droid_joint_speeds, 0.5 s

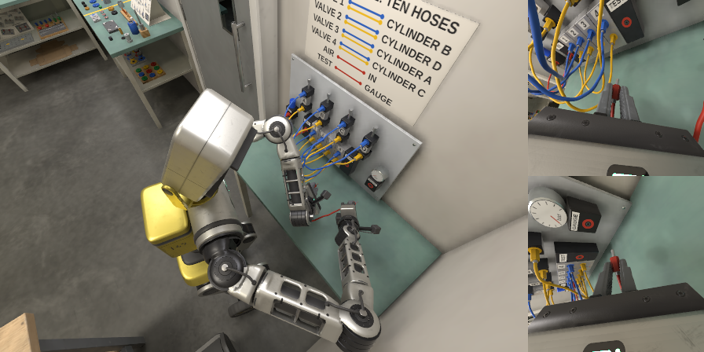R joints 93 47 -123 105 10 -12 -34, 533 -103 99, 60 60 -54, -4 -64 -76, 15. L joints 103 -19 -127 91 75 -103 -79, 430 14 124, 61 61 -50, 16 -71 -69, 15. Torso joints 404. Base. Camera 110 -379 986, 16 51 -84, 93 -37 -5

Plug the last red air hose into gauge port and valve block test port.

[-0.18, -0.16, 0.22, -0.67, -0.12, 0.93, 0.04, 1.00, -0.33, 0.12, -0.03, -0.67, -0.56, 0.01, -0.70, 1.00, -0.003, 0.000, 0.000, 0.000]
